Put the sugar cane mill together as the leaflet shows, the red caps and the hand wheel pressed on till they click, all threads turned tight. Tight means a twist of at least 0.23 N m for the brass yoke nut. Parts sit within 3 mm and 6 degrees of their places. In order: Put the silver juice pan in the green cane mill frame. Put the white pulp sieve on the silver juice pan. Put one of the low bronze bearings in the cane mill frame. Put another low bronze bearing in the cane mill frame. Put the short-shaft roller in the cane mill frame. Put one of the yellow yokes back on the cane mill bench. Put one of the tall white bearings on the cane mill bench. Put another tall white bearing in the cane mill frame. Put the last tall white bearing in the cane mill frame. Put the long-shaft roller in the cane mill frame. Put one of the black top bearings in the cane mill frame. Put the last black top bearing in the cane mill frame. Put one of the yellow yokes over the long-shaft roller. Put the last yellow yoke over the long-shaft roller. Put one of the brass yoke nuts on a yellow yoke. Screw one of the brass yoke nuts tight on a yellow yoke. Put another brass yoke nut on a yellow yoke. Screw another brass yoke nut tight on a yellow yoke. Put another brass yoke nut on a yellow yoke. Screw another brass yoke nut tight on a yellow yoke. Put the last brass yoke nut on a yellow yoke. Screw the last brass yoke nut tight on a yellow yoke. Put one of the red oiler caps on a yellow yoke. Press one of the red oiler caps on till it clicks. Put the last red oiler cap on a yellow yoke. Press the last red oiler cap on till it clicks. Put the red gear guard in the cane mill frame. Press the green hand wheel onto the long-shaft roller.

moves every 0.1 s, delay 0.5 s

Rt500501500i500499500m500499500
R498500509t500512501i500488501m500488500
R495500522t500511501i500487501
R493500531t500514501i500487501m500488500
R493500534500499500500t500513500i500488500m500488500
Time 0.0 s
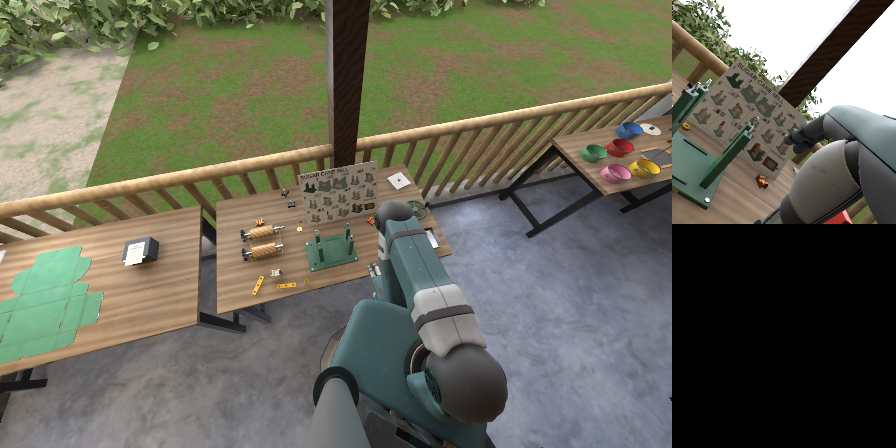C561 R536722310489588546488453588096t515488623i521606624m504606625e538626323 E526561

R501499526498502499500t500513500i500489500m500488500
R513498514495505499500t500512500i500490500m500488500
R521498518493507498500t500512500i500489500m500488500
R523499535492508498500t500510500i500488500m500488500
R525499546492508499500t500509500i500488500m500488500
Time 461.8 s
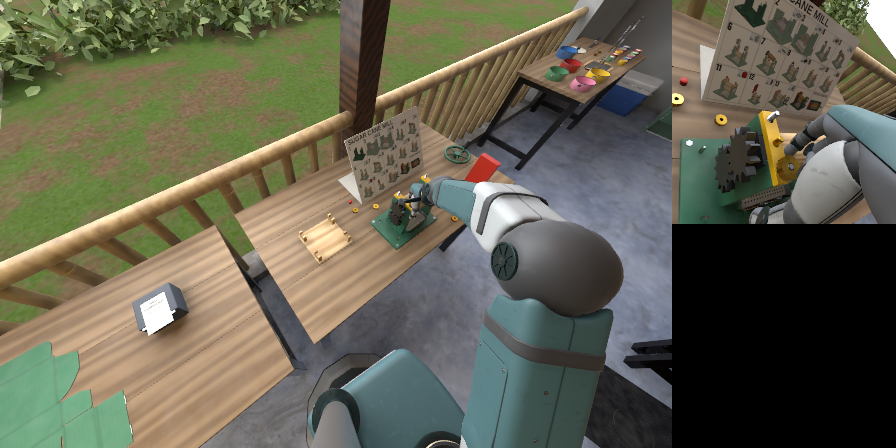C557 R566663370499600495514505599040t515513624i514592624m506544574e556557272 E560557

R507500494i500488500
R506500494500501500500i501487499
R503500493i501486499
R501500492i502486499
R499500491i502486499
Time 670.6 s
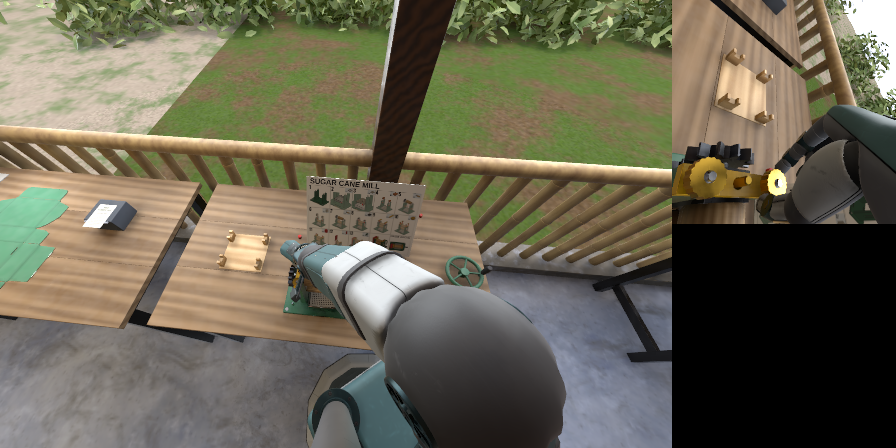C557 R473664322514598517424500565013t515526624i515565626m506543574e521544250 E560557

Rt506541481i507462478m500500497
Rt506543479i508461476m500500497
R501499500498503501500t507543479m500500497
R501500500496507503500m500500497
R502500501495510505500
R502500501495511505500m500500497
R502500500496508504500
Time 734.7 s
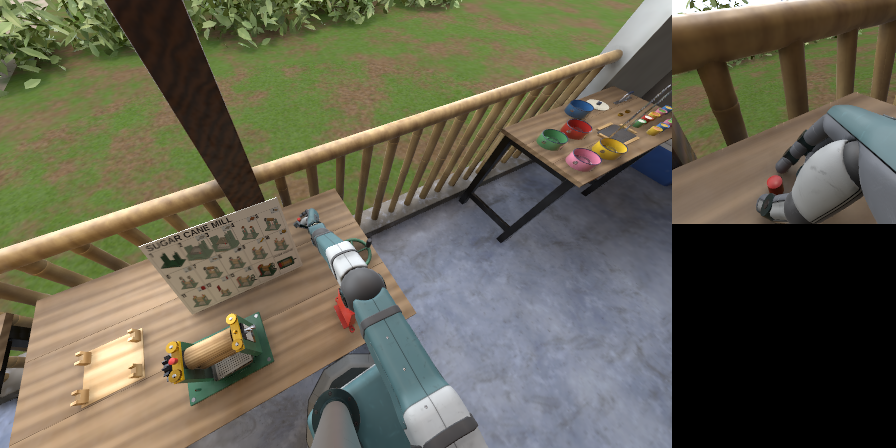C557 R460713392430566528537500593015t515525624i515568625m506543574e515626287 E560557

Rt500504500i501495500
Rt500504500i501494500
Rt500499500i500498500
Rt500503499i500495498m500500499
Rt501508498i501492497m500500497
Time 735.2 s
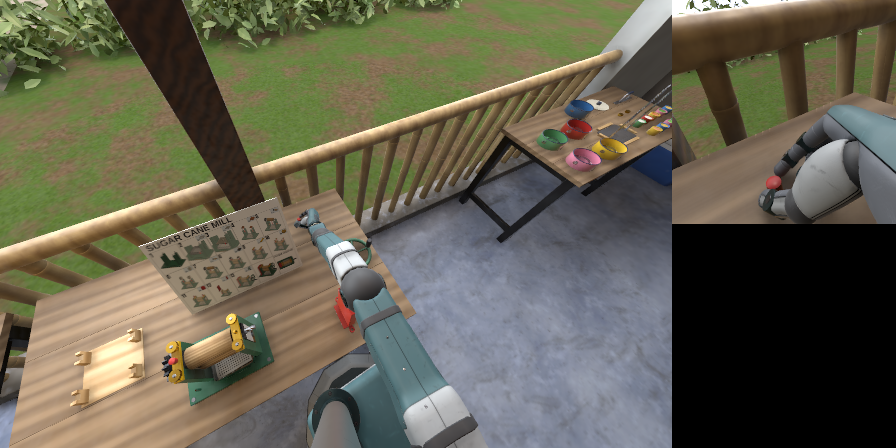C557 R460713392430566528538500593008t515530624i515563626m506543574e515626287 E560557

Rt501509497
R500498499t501510497i501493498m500500497
R501489499m500500497
R503479499m500500497
R510472495500501500500i501492497m500500497
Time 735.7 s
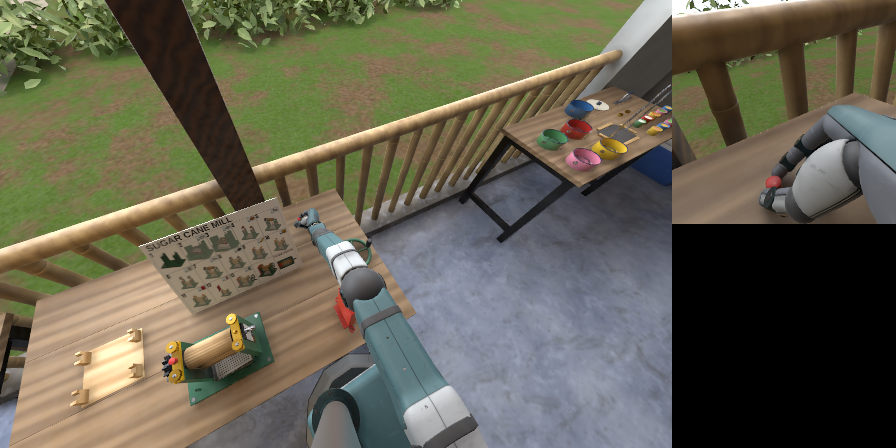C557 R460713392430566528538500593004t515532624i516558625m506544574e515626287 E560557

R519470490500502500500
R529469486500503500500t500508498m500500497
R535471482499504500500
R537472479499504500500
R537472478500504500500t501508498m500500497
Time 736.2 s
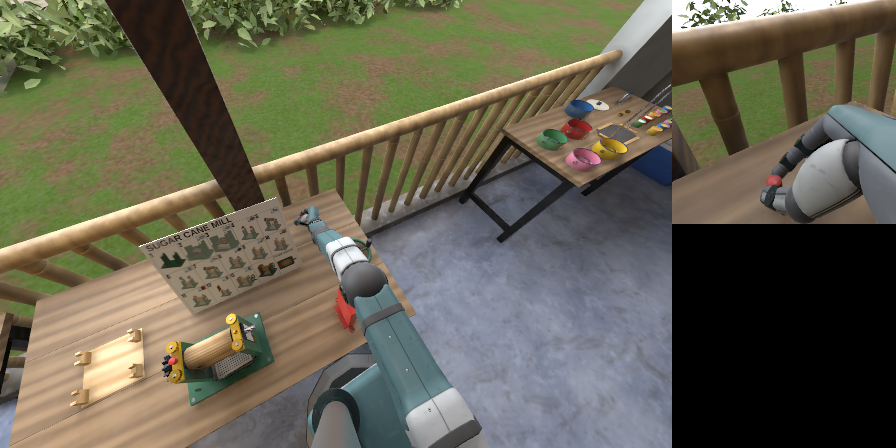C557 R461707392430566529538500593003t515533624i516559625m506544569e515620287 E560557

R537472477500504500500
R537472476499504500500
R536471476499505500500m500501498
R535471475500504500500
R534471474500504500500
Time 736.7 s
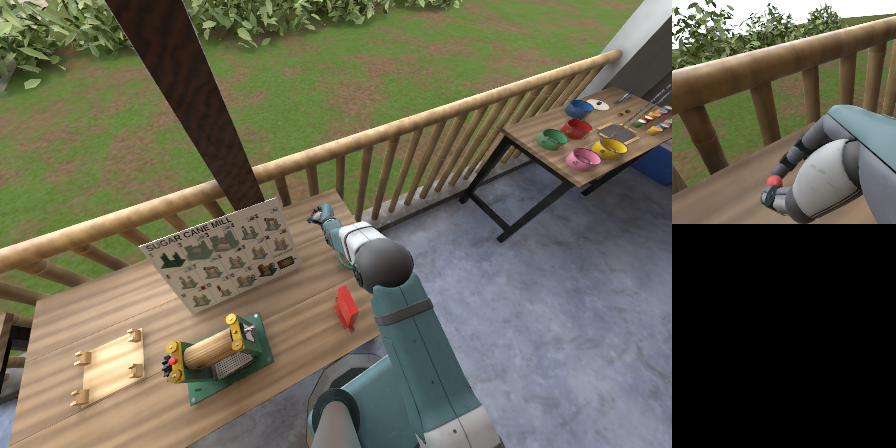C557 R478691383432566533544500590003t515533624i516558625m506544566e520593287 E560557

R533471473499505500500
R532471472499505500500
R532471472500504500500
R530472473500504500500
R527474474500504500500
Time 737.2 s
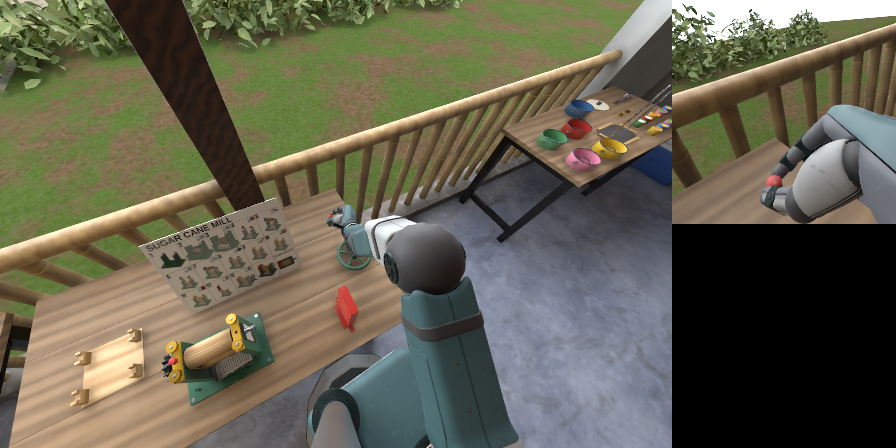C557 R498676370435565539551500586003t515533624i516558625m506545562e529571280 E560557

R520480479499503500500
R514486486499502500500
R507493493
hold
R500500500500500500500
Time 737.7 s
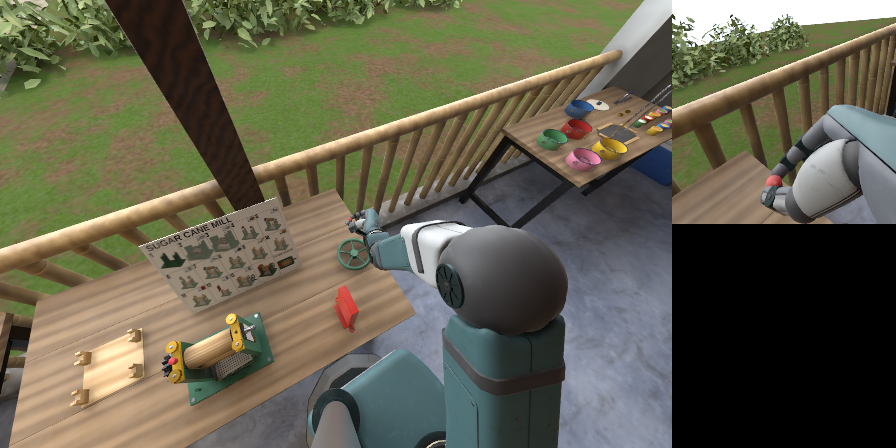C557 R514660356439565544559500581003t515533624i516558625m506545562e538553268 E560557

hold
hold
B496500501
B488500504
B479500505
B470500503
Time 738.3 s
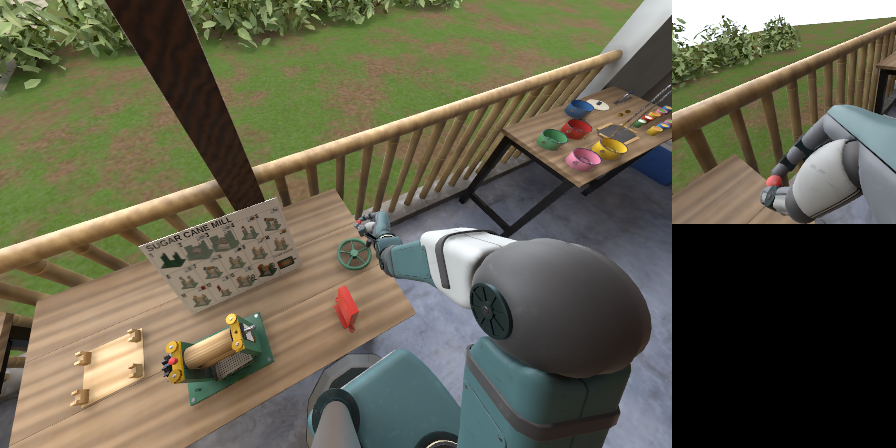C557 R520655351440566546561500579003t515533624i516558625m506545562e541546260 E560557

B462500502
B456501505
B450501508
B443500513
B438500516
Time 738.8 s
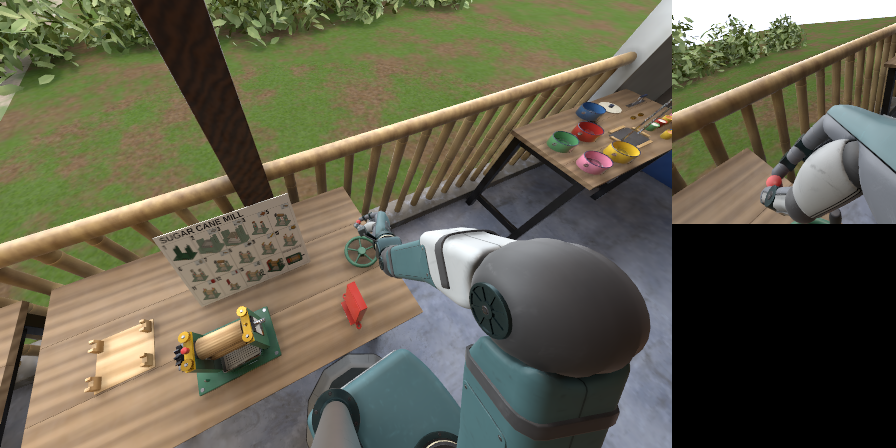C557 R519655351440566546561500579003t515533624i516558625m506545562e542546261 E560557

B434500516
B432500518
R501500500 B430500520
R499500500 B429500521
B429500522
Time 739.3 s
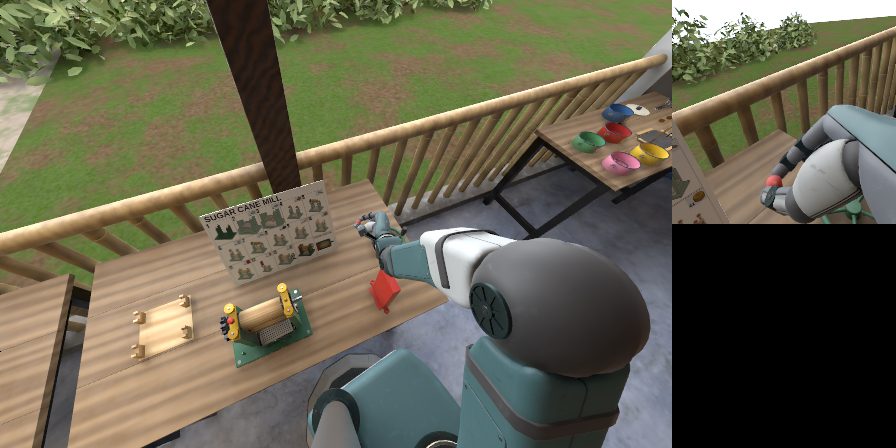C557 R519656351440566546561500579003t515533624i516558625m506545562e544546262 E560557

B431500523
B434500523
B437500522
B442500520
B447500518
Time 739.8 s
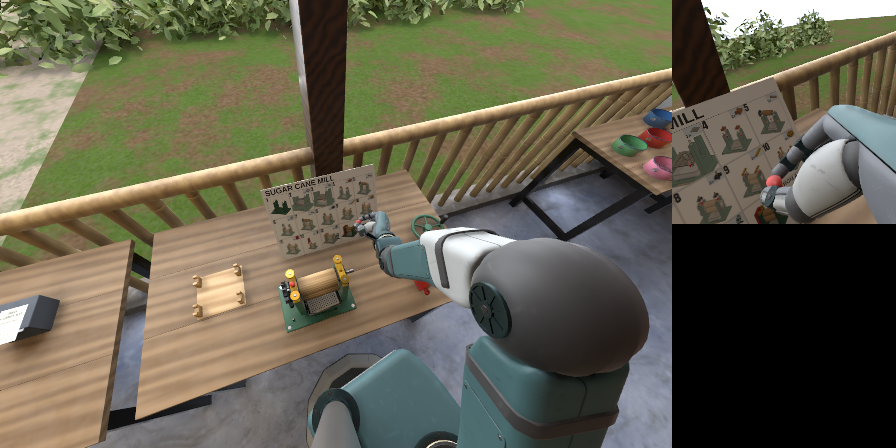C557 R519656351440566546561500579003t515533624i516558625m506545562e545546262 E560557

B454500516
R501500500 B461500514
B468500512
B476500509
Rt502509498i501493498 B485500505
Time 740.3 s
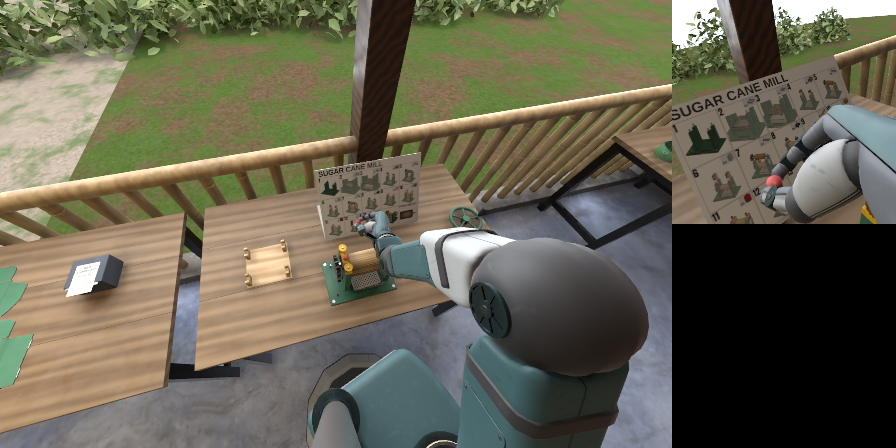C557 R520656351440566546561500579003t515533624i516558625m506545562e544546262 E560557

hold
hold
R501500500
hold
hold
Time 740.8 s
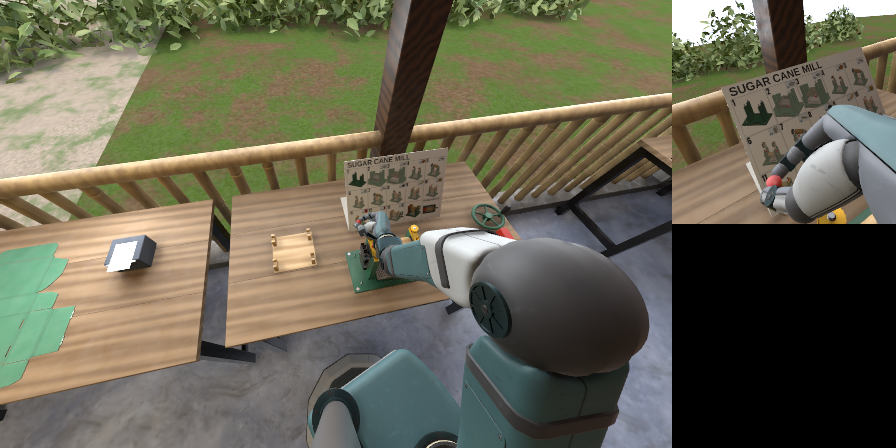C557 R520655351440566546561500579003t515533624i516558625m506545562e541546261 E560557

hold
hold
R512500497500502500500
R525500494500505500500
R538500490500508500500
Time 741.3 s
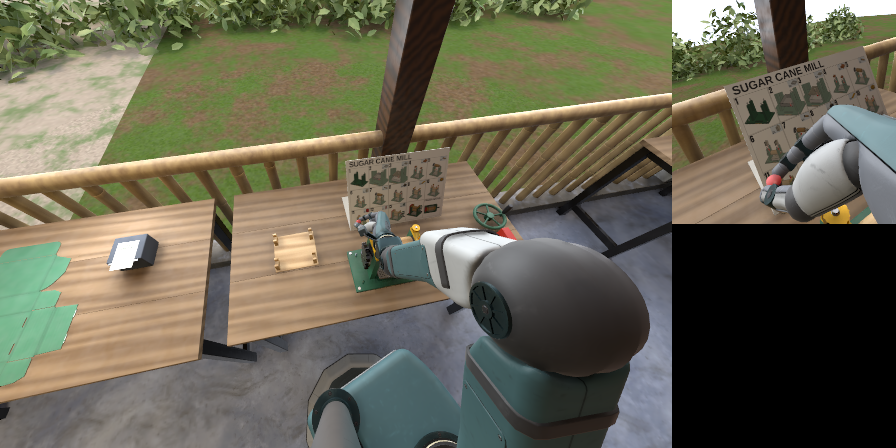C557 R520656351440566546561500579003t516534624i516559625m506545562e541546261 E560557

R547499486500509500500
R550499483500510500500
R551500480500511500500
R551501478500511500500
R550501476500512500500
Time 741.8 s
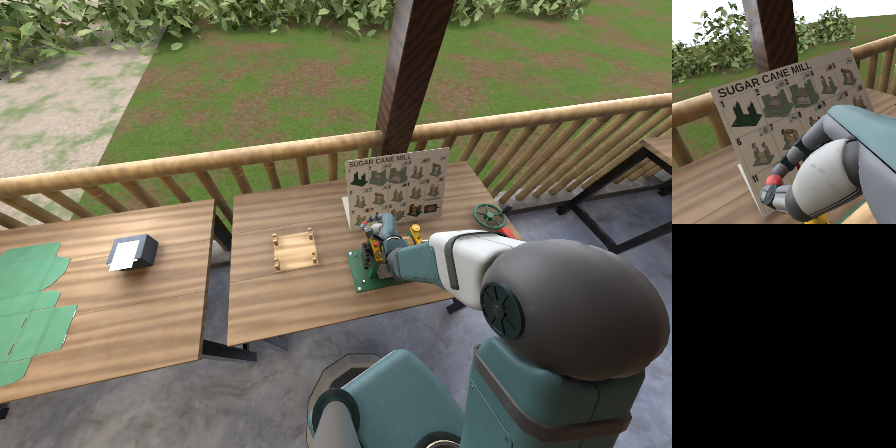C557 R527656349442566549565500576003t516534624i516559625m506545562e543546260 E560557

R548500474500511500500
R544500474500511500500
R534500478500509500500
R524500485500506499500
R513500492
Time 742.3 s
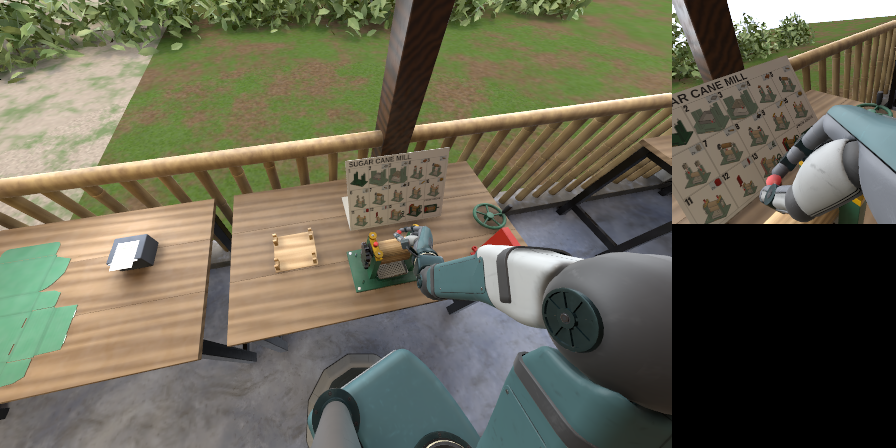C557 R553656339453566559578500562003t516534624i516559625m506545562e552542255 E560557

hold
Rt500508498i501491498
hold
R500501501
R499502510
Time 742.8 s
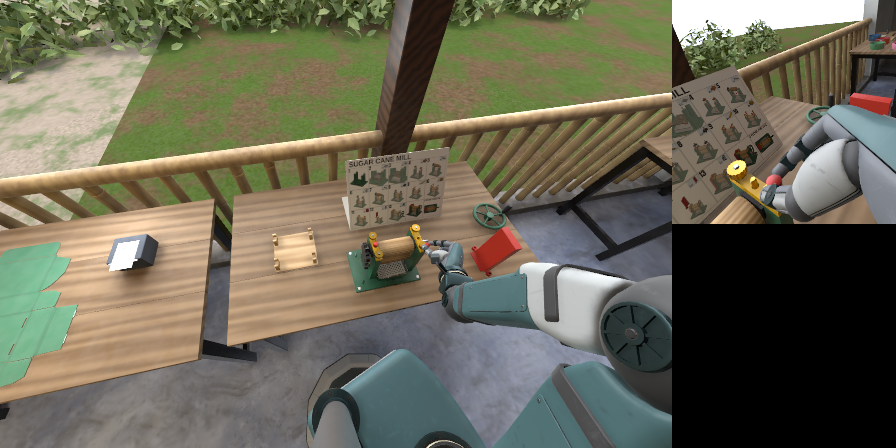C557 R570655329462565566587500550003t516534624i516559625m506545562e559540251 E560557

R498504520499498500500
R497506526499498500500
R496506527500498500500
R497508521500498500500
R498509512
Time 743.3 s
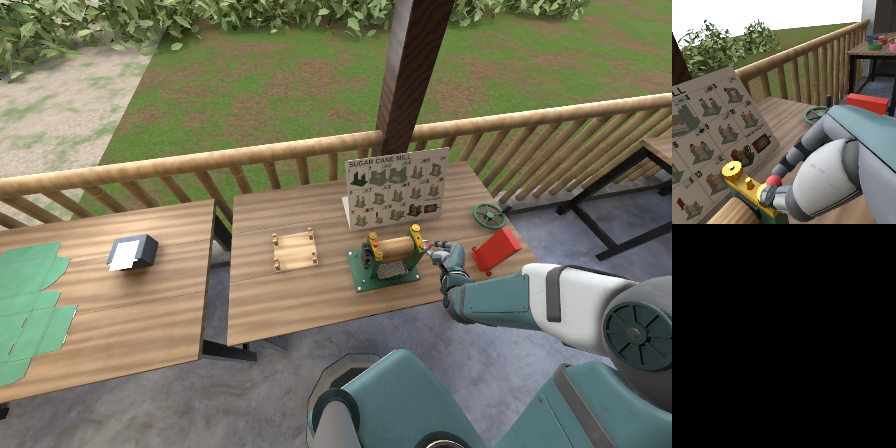C557 R571656329463566566587500549003t515534624i516559626m506545562e559540251 E560557

R499506505
hold
hold
R500500499
R500502499
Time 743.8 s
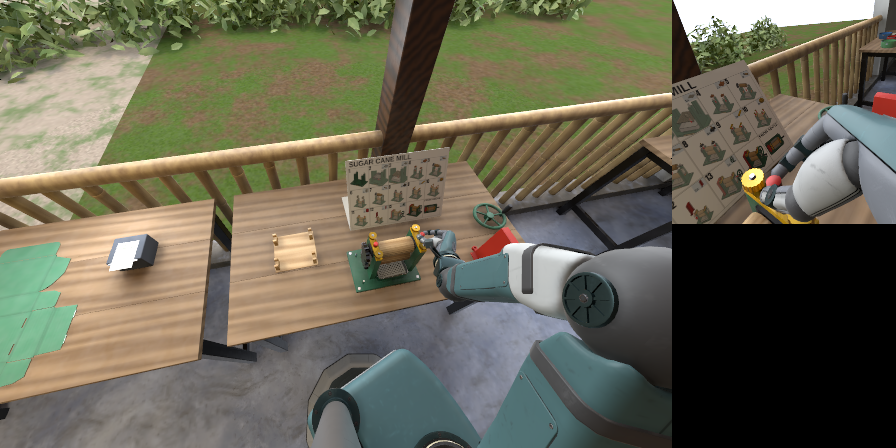C557 R570659341461566564585500552003t515534624i516559626m506545562e559545258 E560557

R500504500
R500504500
R500503500
R500503500
R500504500
R500504500
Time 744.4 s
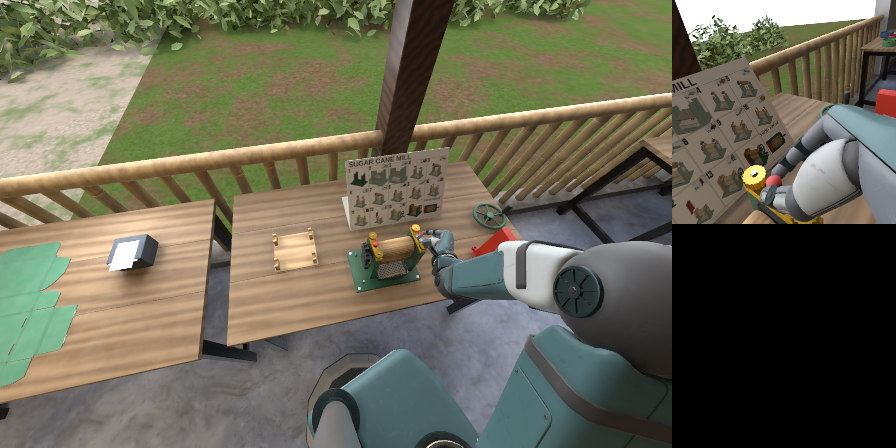C557 R569661342460566564585500553003t515534624i516559626m506545562e560546260 E560557

hold
hold
hold
Rt500506498i501493497
Rt500502499i500498499
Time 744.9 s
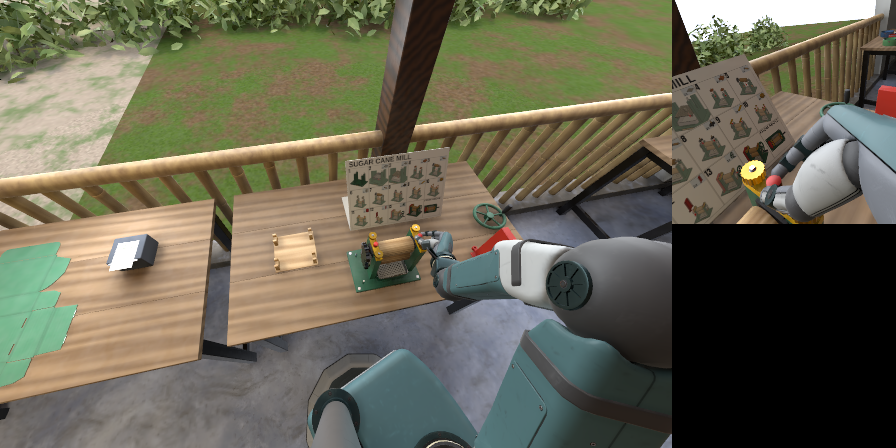C557 R569663342460566564585500553003t515534624i516559626m506545562e560548262 E560557

Rt500499500i500501500
Rt500497500i499503500
Rt500495500i499505500
Rt500493500i500508500m500499505
Rt500497500i500505500m500499504
Rm500499508
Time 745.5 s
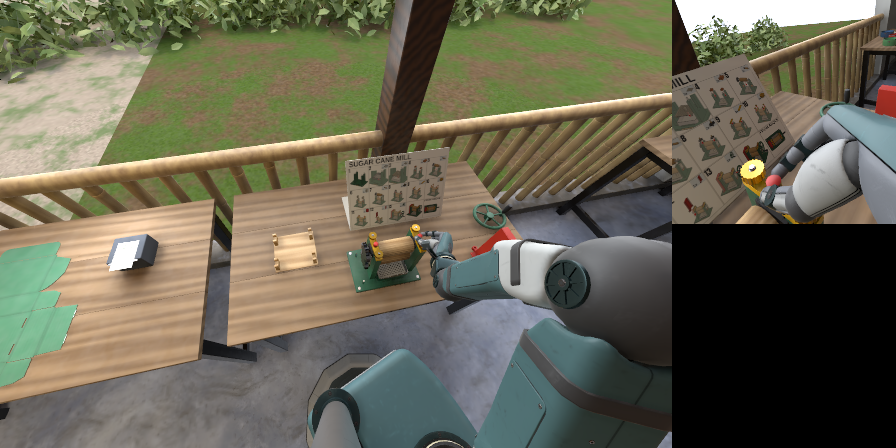C557 R570663342460566564585500553004t515533624i516559626m506545562e560548262 E560557

R500499500t500501500m500500503
R500494500t500501500i500499500m500500502
R500488500m500500502
R500486499
R500488499
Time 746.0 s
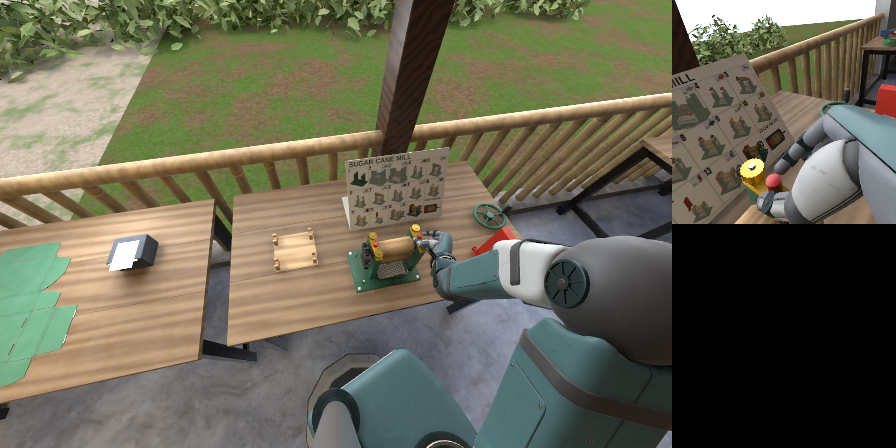C557 R569664342460566564585500553013t515527624i515566626m506544566e560548262 E560557

R500493500m500500502
Rm500500502
R500500500m500500502
Rm500500502
hold
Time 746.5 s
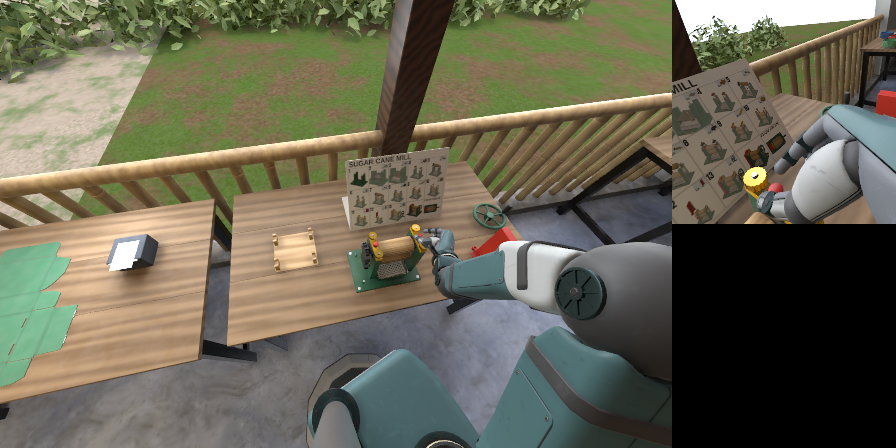C557 R570660342460566564585500553012t515528624i515566626m507543570e559546259 E560557

hold
R500500501499499498500t500490500i500510500
R500499502498497496500
R500499502498497496500
R500499501498497496500
R500499502498497496500
R500499502498497496500
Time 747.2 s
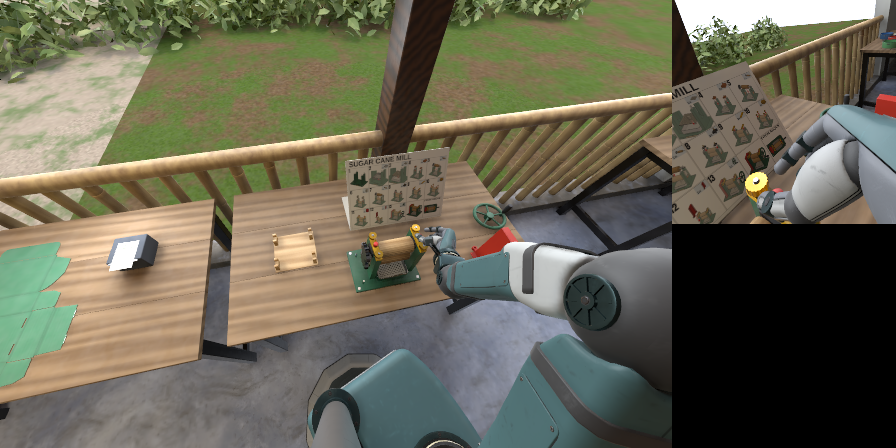C557 R570658342460566564585500553012t515528624i515566626m507543574e559544257 E560557

R500499502497497496500
R500499502497497496500
R500499501498497496500
R501499501498497496500
R501499502497497496500
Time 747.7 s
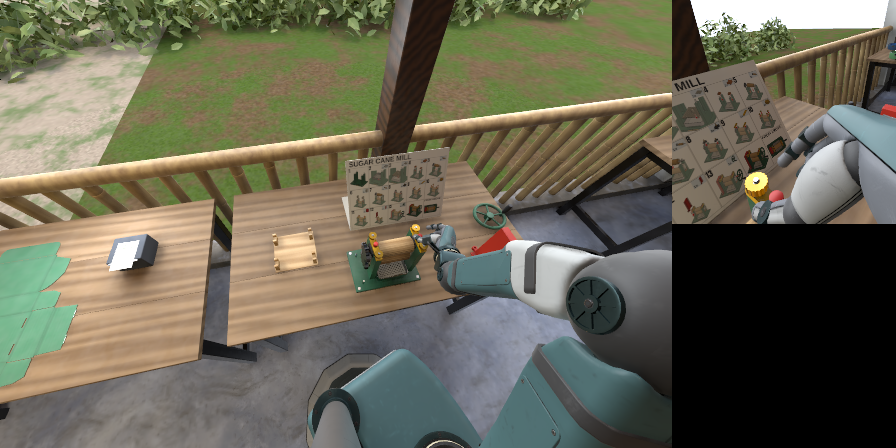C557 R570658342462571559582497557026t515518624i515576626m507543574e559544257 E560557

R500499502497497496500
R499500502498497496500
R500500502498497496500
R500500502497497496500
R500499502498497496500
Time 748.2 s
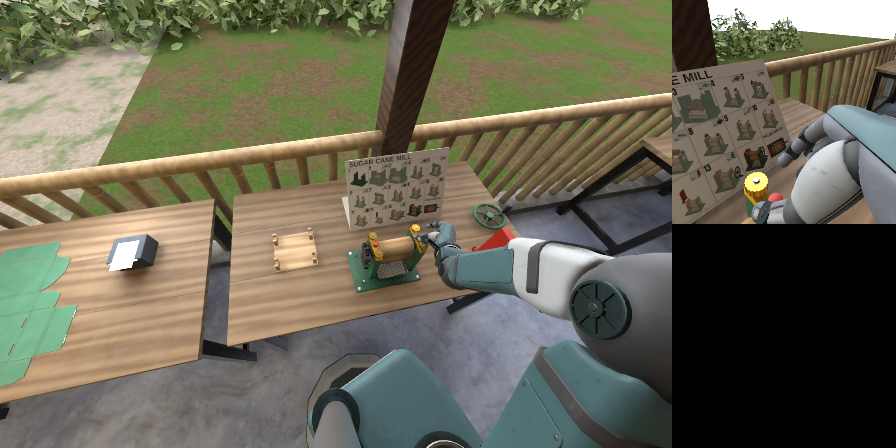C557 R570658343464577554578493562026t515518624i515576626m507543574e559543256 E560557

R500499502498497496500
R500499501497497496500
R500499501497497496500
R500499502498497496500
R500499502498497496500
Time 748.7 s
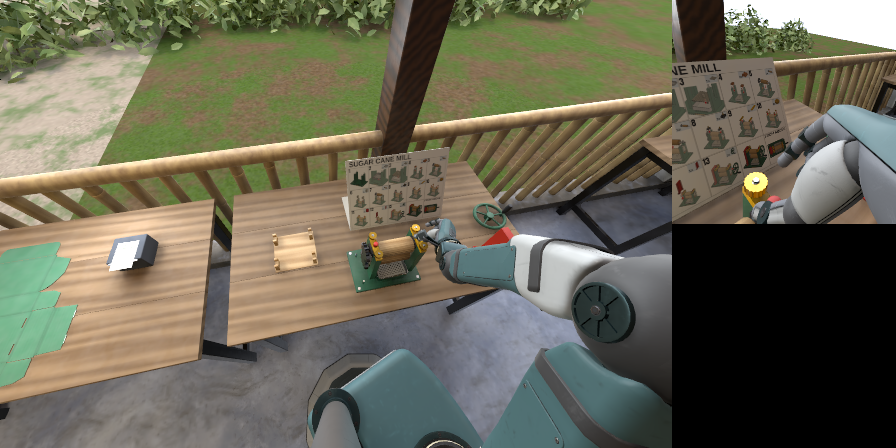C557 R570658344467581548574491566026t515518624i515576626m507543574e558543255 E560557

R500500502498496496500
R500500502498496496500
R500499502498497497500
R500499502497497497500
R500499501497496496500
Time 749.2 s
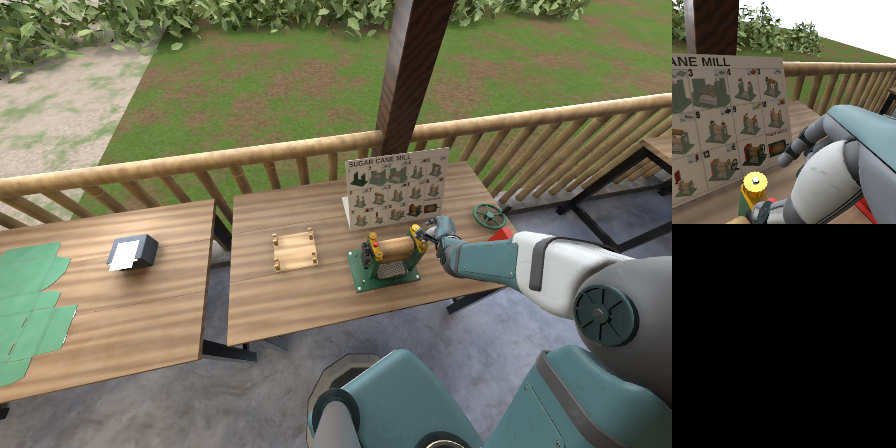C557 R570657345470586542569489572026t515518624i515576626m507543574e558543255 E560557

R500499501498496496500
R500499502498496497500
R500500502498497497500
R500500502498496497500
R500499502498496496500
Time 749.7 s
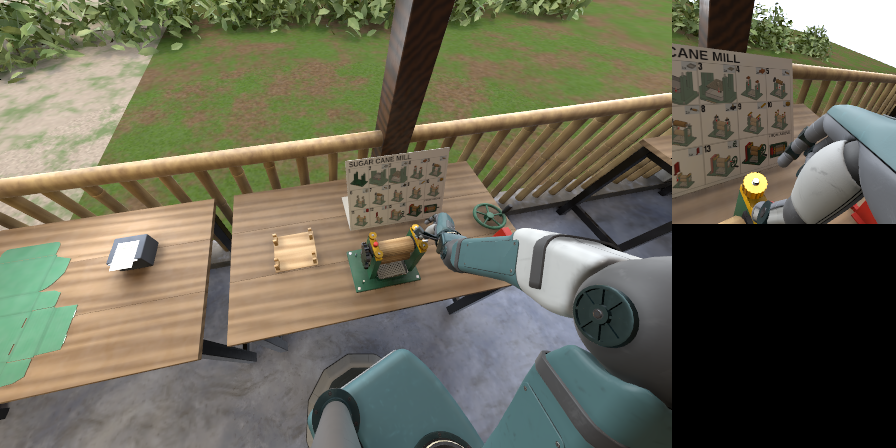C557 R570657346474589536563488577026t515518624i515576626m507543574e558542255 E560557

R500499502498496496500
R499500501498496497500
R499500502497496497500
R500499502497496497500
R500499502498496496500
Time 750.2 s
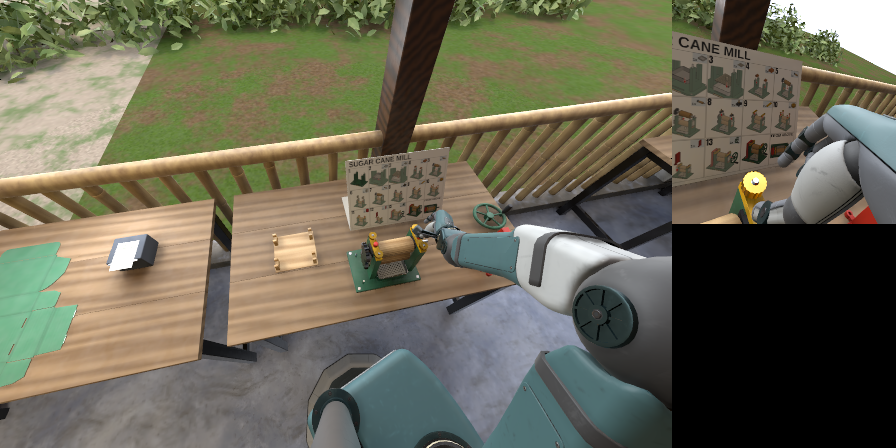C557 R570657347478592531557487581026t515518624i515576626m507543574e558542255 E560557

R500500501498496496500
R500500501498496497500
R500499502498496497500
R500499502498496497500
R500500502498496497500
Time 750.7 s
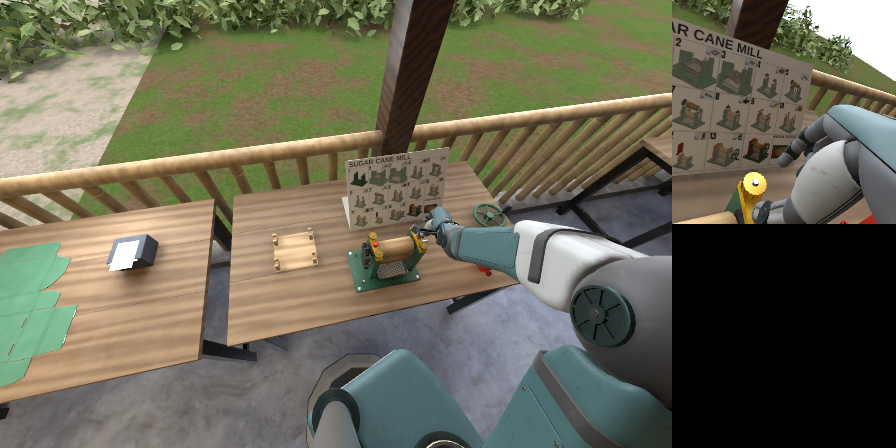C557 R570657347481595525550487586026t515518624i515576626m507543574e557542255 E560557

R500500502498496497500
R499500502498496497500
R499499501498496497500
R500499501498496496500
R500500502498496496500
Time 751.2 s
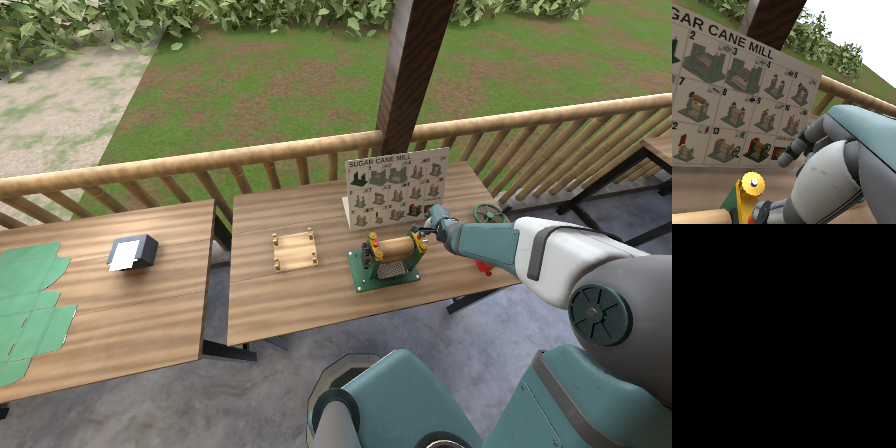C557 R570657348486597520542487590026t515518624i515576626m507543574e557543255 E560557

R500500502498496497500
R500500502498496497500
R500500501497496497500
R500500501497496497500
R499499502498495497500
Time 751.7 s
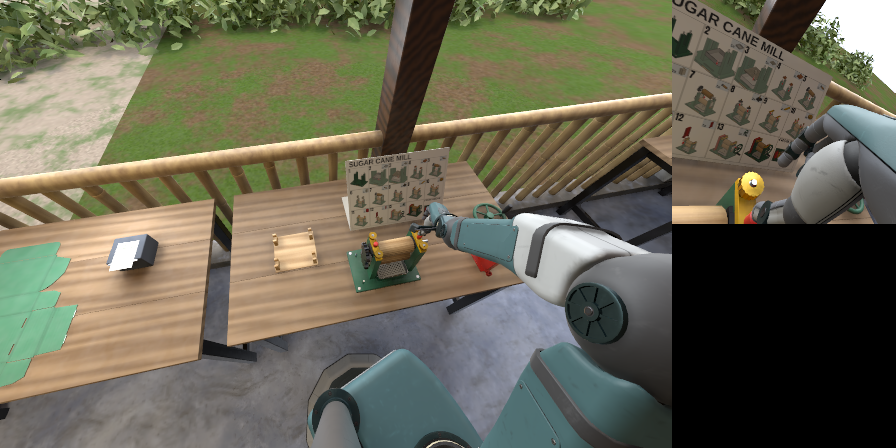C557 R570657349491598515535488593026t515518624i515576626m507543574e557543256 E560557

R499499502498495496500
R500500502498496497500
R500501501498496497500
R500504501
R500507501500499499500
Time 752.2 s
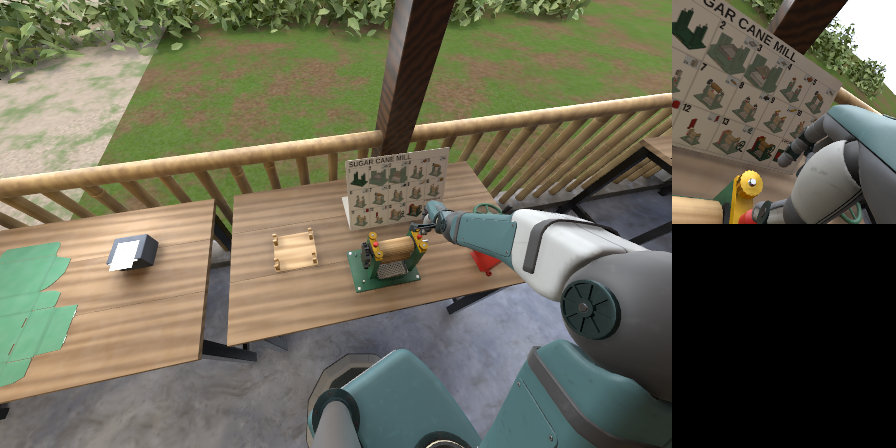C557 R571657350496599510527491596026t515518624i515576626m507543574e557543256 E560557

R500508500
R500508500
R500510500
R501512500
R501513500
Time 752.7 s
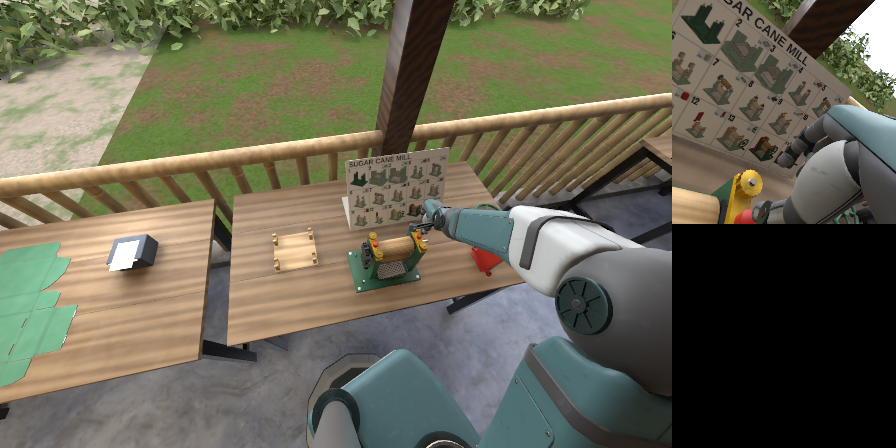C557 R570658351501600507519493598026t515518624i515576626m507543574e557544257 E560557

R501515500
Rt500498501
R501515499
Rt500497502
hold
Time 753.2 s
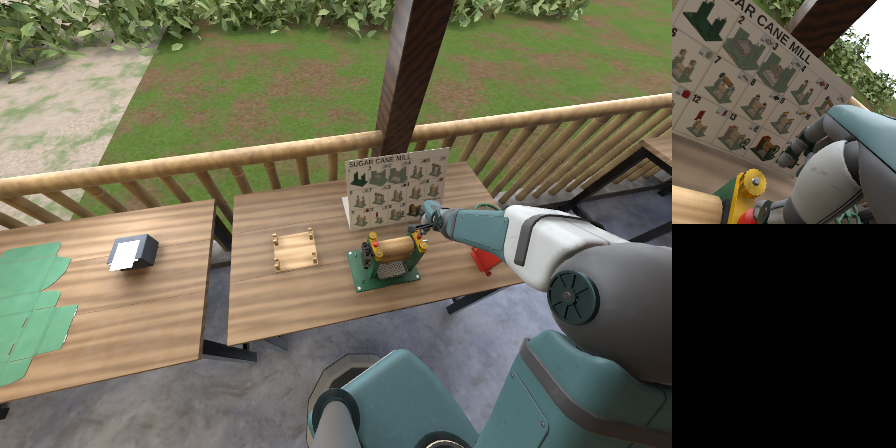C557 R571660352501600507519493598025t515519624i515576626m507543574e557545260 E560557

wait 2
R501517499t500496501
R501519499
R500519498t499495501
R500519496
R501519495
R501519495t500493502
R501518495t500491502
